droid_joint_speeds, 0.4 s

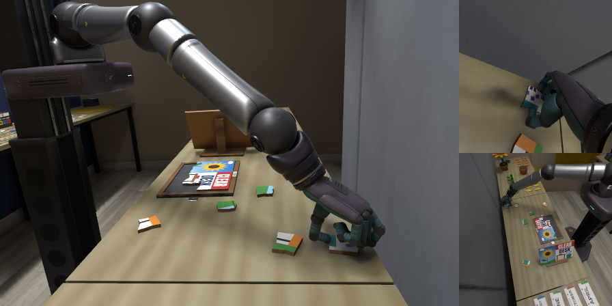R joints 34 98 -4 25 36 24 -46, 701 -381 2, 0 -1 -100, 97 -26 0, 26, tips 17 18 107, 17 75 108, 6 43 74, -10 40 66, -22 39 60. Torso joints 796. Base. Camera 580 -870 319, -13 95 -27, 99 11 -7

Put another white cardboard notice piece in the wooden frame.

[0.00, -0.05, 0.02, 0.08, 0.01, -0.03, -0.03, 0.88, 0.000, 0.012, -0.002, 0.001, -0.010, -0.002, 0.000, 0.000, -0.012, 0.000, 0.000, -0.012, 0.001, -0.001, -0.007, 0.000, 0.000, 0.000, 0.000]
